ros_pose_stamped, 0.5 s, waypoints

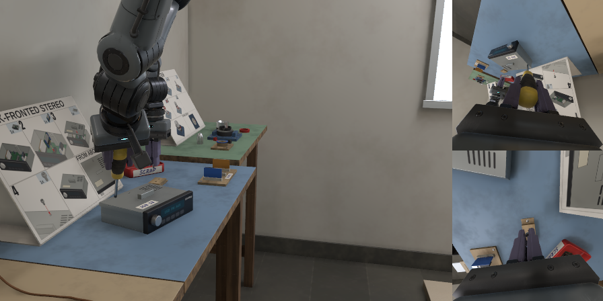R 334 -188 902, 0 0 -100, 99 -14 0, 8. L 318 271 1027, 22 -67 -71, 92 39 -8, 30. Base. Camera 88 1158 1262, 2 -97 -23, -100 -3 1
right_pose: {position: {x: 0.3338, y: -0.1883, z: 0.9021}, orientation: {x: 0.757, y: 0.654, z: 0.002, w: 0.001}}
right_gripper: {position: 0.0076}
left_pose: {position: {x: 0.3175, y: 0.2712, z: 1.0271}, orientation: {x: 0.496, y: 0.781, z: -0.238, w: 0.295}}
left_gripper: {position: 0.0297}
base: {forward: 0.0000, left: 0.0000, turn_left: 0.000}

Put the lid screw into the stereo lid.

right_pose: {position: {x: 0.3536, y: -0.0461, z: 0.9124}, orientation: {x: 0.757, y: 0.653, z: -0.001, w: 0.001}}
right_gripper: {position: 0.0002}
left_pose: {position: {x: 0.3175, y: 0.2718, z: 1.0271}, orientation: {x: 0.496, y: 0.781, z: -0.239, w: 0.295}}
left_gripper: {position: 0.0003}
base: {forward: 0.0001, left: 0.0000, turn_left: 0.000}
